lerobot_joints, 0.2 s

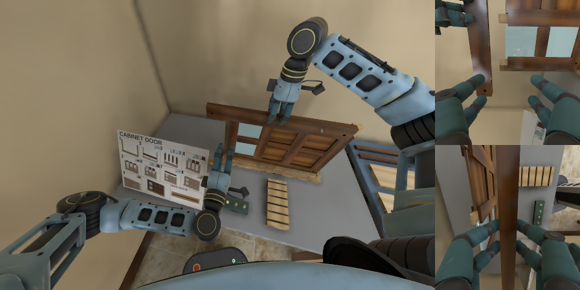R joints 93 55 -73 99 95 -108 -113, 477 -263 1150, 0 1 -100, -92 39 0, 15, tips 19 -15 130, 19 16 131, -19 16 131, -19 -15 130. L joints 51 19 -103 121 135 84 -90, 409 -85 1061, 92 -39 0, 0 0 -100, 66, tips 18 41 131, 19 -41 131, -19 -41 131, -19 41 131. Torso joints 769. Base. Camera 130 -12 1464, 63 -10 -77, -16 -99 0
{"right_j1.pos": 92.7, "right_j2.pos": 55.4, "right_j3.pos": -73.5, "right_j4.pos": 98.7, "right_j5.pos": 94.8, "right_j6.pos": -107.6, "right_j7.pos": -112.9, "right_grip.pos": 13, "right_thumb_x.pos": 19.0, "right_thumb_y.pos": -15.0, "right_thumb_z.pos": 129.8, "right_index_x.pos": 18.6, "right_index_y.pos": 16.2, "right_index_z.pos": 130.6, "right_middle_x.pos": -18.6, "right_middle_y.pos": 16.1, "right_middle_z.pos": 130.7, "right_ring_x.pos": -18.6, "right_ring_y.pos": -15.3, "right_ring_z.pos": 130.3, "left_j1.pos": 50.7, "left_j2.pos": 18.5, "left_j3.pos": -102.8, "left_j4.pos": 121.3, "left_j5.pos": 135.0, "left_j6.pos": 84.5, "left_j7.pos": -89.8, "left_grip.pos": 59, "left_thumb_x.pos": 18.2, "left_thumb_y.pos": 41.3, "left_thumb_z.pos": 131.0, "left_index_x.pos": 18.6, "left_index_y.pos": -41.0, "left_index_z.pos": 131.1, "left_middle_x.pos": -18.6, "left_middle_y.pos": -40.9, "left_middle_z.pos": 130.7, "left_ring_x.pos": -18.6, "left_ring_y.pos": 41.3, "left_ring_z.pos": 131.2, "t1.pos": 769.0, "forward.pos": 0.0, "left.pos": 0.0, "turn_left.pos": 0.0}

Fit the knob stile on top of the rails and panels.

{"right_j1.pos": 95.0, "right_j2.pos": 58.1, "right_j3.pos": -75.2, "right_j4.pos": 89.9, "right_j5.pos": 92.8, "right_j6.pos": -108.7, "right_j7.pos": -124.7, "right_grip.pos": 0, "right_thumb_x.pos": 18.2, "right_thumb_y.pos": 9.1, "right_thumb_z.pos": 116.8, "right_index_x.pos": 18.6, "right_index_y.pos": -21.6, "right_index_z.pos": 105.3, "right_middle_x.pos": -18.6, "right_middle_y.pos": -22.7, "right_middle_z.pos": 105.2, "right_ring_x.pos": -18.6, "right_ring_y.pos": 22.2, "right_ring_z.pos": 106.1, "left_j1.pos": 50.6, "left_j2.pos": 18.7, "left_j3.pos": -102.7, "left_j4.pos": 121.5, "left_j5.pos": 134.8, "left_j6.pos": 84.7, "left_j7.pos": -90.0, "left_grip.pos": 59, "left_thumb_x.pos": 18.2, "left_thumb_y.pos": 41.1, "left_thumb_z.pos": 131.0, "left_index_x.pos": 18.6, "left_index_y.pos": -40.9, "left_index_z.pos": 131.2, "left_middle_x.pos": -18.6, "left_middle_y.pos": -41.9, "left_middle_z.pos": 130.7, "left_ring_x.pos": -18.6, "left_ring_y.pos": 41.2, "left_ring_z.pos": 131.3, "t1.pos": 768.2, "forward.pos": -0.1, "left.pos": -0.1, "turn_left.pos": 0.0}
